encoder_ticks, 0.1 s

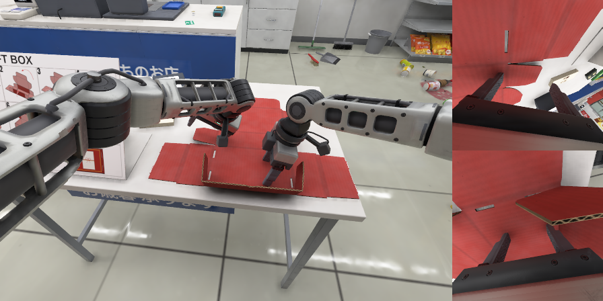R joints 81 20 -102 71 97 -63 -42, 511 -46 817, 0 24 -97, -100 -2 0, 75. L joints 81 4 -106 48 59 -80 50, 622 143 841, 35 47 -81, -4 87 49, 95. Torso joints 392. Base. Head 8 45. Camera 115 12 1268, 70 10 -70, 14 -99 0
2975,2272,888,2858,3149,1332,1571,75,2973,2089,841,2592,2714,1134,2622,95,392,0,0,2048,2139,2561

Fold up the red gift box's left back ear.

2957,2263,884,2839,3146,1346,1558,75,2954,2177,901,2671,2748,1226,2633,100,390,0,0,2048,2137,2561
